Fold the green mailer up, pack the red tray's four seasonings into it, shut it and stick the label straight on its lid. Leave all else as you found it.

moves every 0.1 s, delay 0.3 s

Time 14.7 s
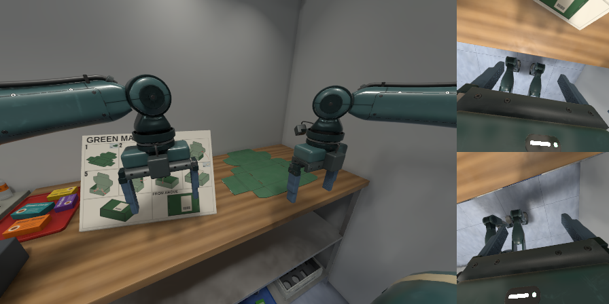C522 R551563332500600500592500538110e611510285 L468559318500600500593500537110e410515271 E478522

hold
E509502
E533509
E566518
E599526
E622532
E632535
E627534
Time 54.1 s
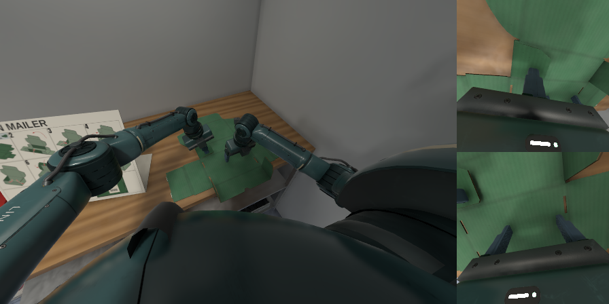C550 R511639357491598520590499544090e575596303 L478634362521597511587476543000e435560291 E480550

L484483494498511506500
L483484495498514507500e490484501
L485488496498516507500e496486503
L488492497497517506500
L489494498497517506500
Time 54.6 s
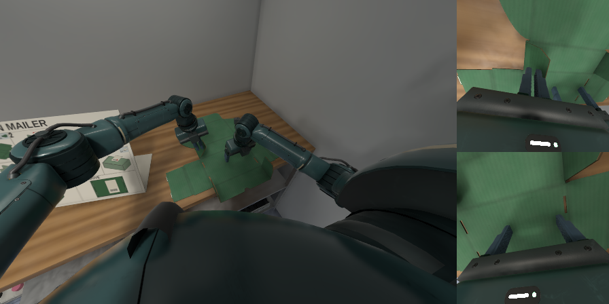C550 R511639357491598520590499544090e575596303 L470624359513599506594486530016e428553292 E480550

L490494499498517506540
L493495501498517506540
L496497502498517505540
L498499503499517502535
L499500503500517501500
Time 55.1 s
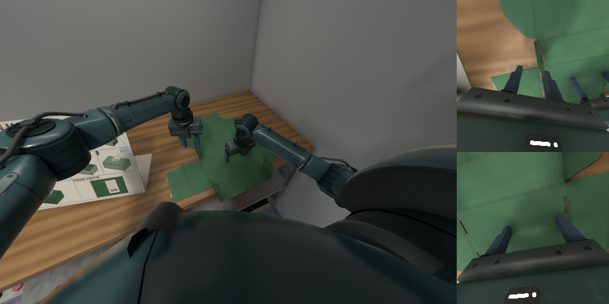C550 R511639357491598520590499544090e575596303 L465619357502600501600498498050e429549292 E480550

L500500503500517500500
L501500504499518500500
L502501504499518500500
L503501504499518500500
L502501505500518500500
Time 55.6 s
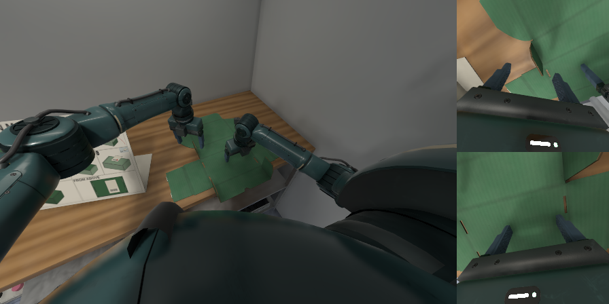C550 R511639357491598520590499544090e575596303 L464618358500600500594500466085e430549293 E480550

L502502506500518500500e507497501
L503502505500517500500
L503502505500517500500
L502503504499518500500
L502505503499518500500
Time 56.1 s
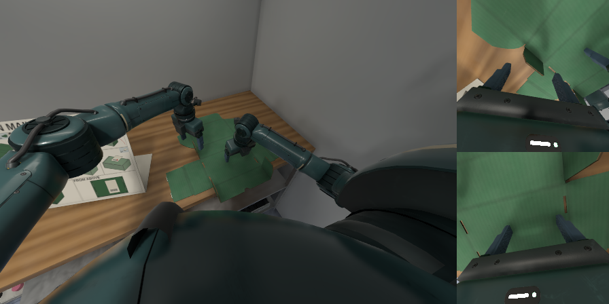C550 R511639357491598520590499544090e575596303 L466618360500600500577500436085e434549293 E480550

L502513503500517500500
L501522503500514500500
L501526501499510500500
L501524499500507500500
L502514495
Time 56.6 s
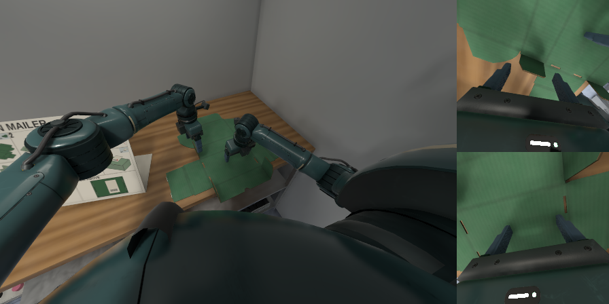C550 R511639357491598520590499544090e575596303 L467623361500600500554500416085e438552293 E480550

L503504492
L504496493
L504491493499500500500
L506488491e488488501
L507487489
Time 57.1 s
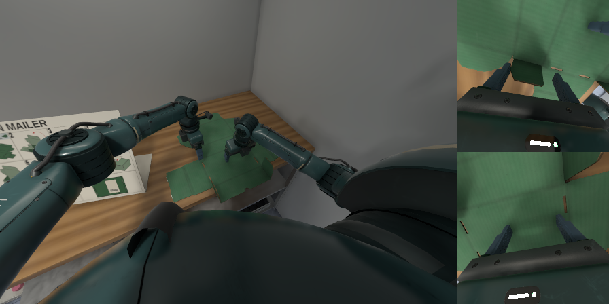C550 R511639357491598520590499544090e575596303 L468628358500600501548501412086e435554292 E480550

L509487486
L511488483499500499496
L512490481498499499500
L513494480498498500495
L514498480498496500500
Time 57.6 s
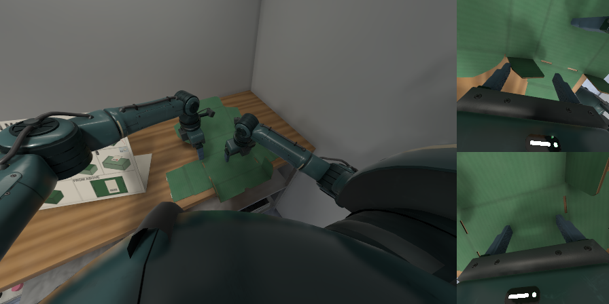C550 R511638357491598520590499544090e575596303 L471620351500600502548502412083e427548292 E480550

L514502481498493499495
L513506483499491499500
L513508486499489499496e500500500
L512510489498488500500
L509510492498489500500
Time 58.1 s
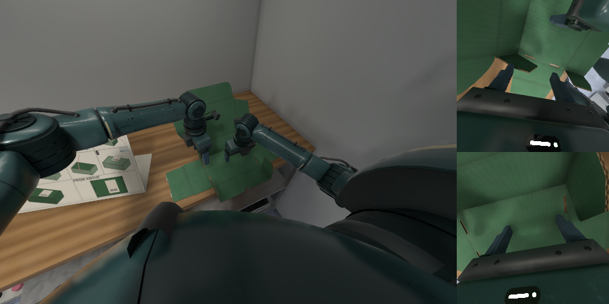C550 R511638357491598520590499544090e575596303 L477618341500600502556502417074e423546291 E480550

L505508496499493499500
hold
L500504501
hold
R500514498 L500504501
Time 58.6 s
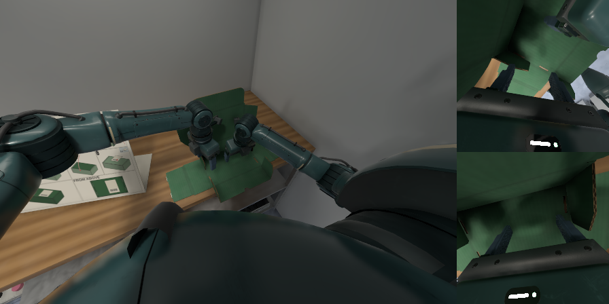C550 R511639357491598520590499544090e575596303 L481620338500600502568501426070e424547292 E480550

R501505496 L500505501
R502495492500499501500 L501506502
R507484480502499501500 L501508501
R513476471503500502500 L500509501
R517485461 L499509500
R519495456500500501520
R516501454500500500500
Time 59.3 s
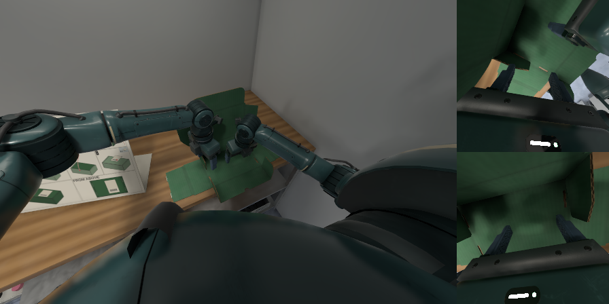C550 R514632349489597522589500545091e582596299 L482620337499600502568502427070e425547292 E480550

R511504454
R502509457500501500500
R494513460
R489515462501500501500
R488517466
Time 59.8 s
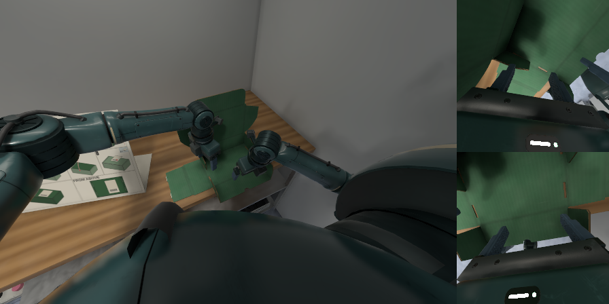C550 R520631326488597523589500545110e594596286 L482621337499600502568502427070e424547291 E480550

R489520479504500502500
R491524494507500503500
R493524504508500504500
R495520508507500504500
R497508507504500503500
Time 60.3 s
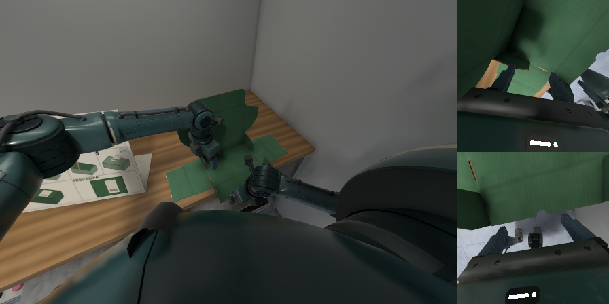C550 R515642310486594530589499545110e594601276 L482621337499600502568502427070e425547291 E480550

R499495504
R499485503
R499481504
R497480505
R496480507 L499507500
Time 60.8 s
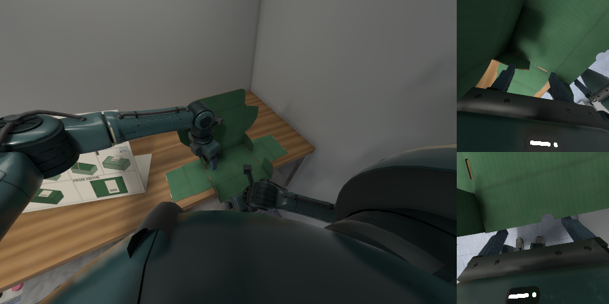C550 R513644312482591537589500545110e595601274 L482621337499600502568502427070e424547291 E480550

R494478510
R493478513 L500508498497500499500
R491480517500500500500
R490483520499500499500 L501508497496500498500
R489487520499500499500 L501506498493500496500
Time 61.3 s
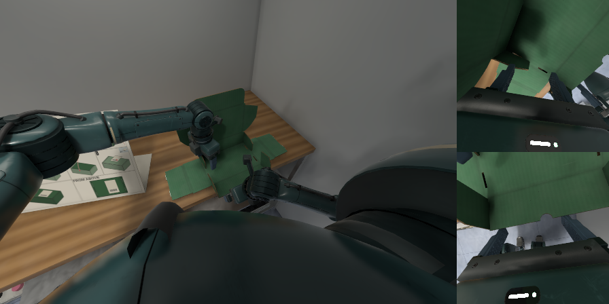C550 R512634315482592536589500545110e591601279 L481621338499600503568503427071e425547291 E480550

R490491519499500500500 L501503499490500495500
R491496518499500500500 L501503499489500494500
R492498516 L500503499489500494500
R494499512 L500504498492501495500
R496500509 L499505497495503497500
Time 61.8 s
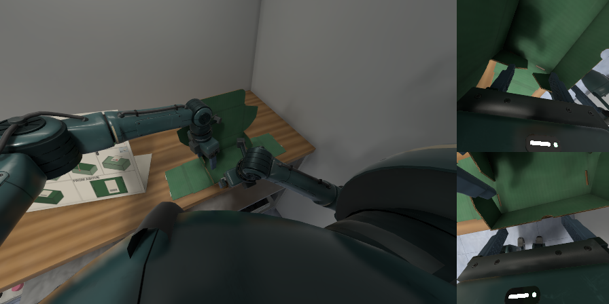C550 R507626323483593534589500545110e583602287 L481620338502600494568494427070e426549291 E480550

L497506496497509497500
L496506494498515497500
L495507494499518497500
L495507494500517498500
L497509495502511500500e494500498
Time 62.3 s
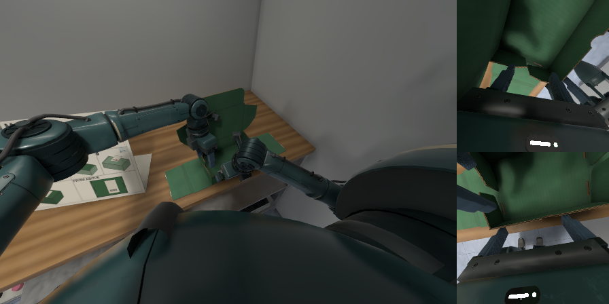C550 R505626327483593533589500546110e581602289 L480619337507599487558486420070e425550291 E480550

R500500501500501500500 L499511497504505502500e495498498
R506496496499501499500 L500512497505501503500
R514491492498501499460 L501513497505500503500
R526489492496500498460
R536488498494500497460 L502514495500501501500
